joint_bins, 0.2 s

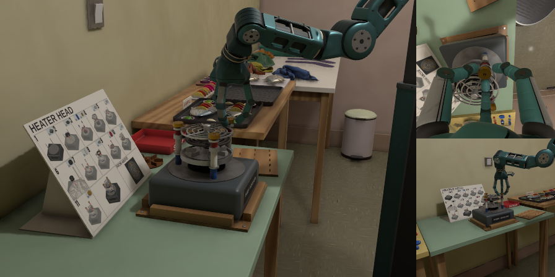R joints 32 32 73 -37 -90 -114, 467 -316 206, 0 1 -100, 22 98 1, 32, tips 0 -24 152, 20 12 152, -21 12 153. Torso joints 839. Base. Camera 1352 446 517, -69 -65 -30, -69 73 1

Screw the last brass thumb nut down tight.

135 114 151 162 161 54 57 128 128 128 128 128 128 128 128 128 128 128 128 128
